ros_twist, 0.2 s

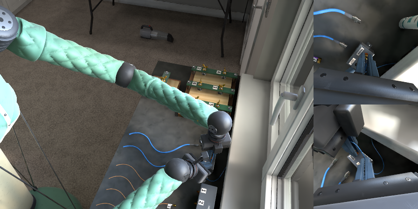R 870 232 902, 48 64 -60, 80 -60 0, 1. L 876 290 896, 0 1 -100, 91 42 0, 7. Camera 857 -420 1931, -20 65 -73, 96 29 0

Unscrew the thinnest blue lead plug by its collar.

right_twist: {linear: {x: 0.000, y: 0.000, z: 0.000}, angular: {x: 0.00, y: 0.00, z: 0.00}}
right_gripper: {position: 0.001}
left_twist: {linear: {x: 0.000, y: 0.000, z: 0.000}, angular: {x: -0.01, y: 0.02, z: 1.33}}
left_gripper: {position: 0.022}
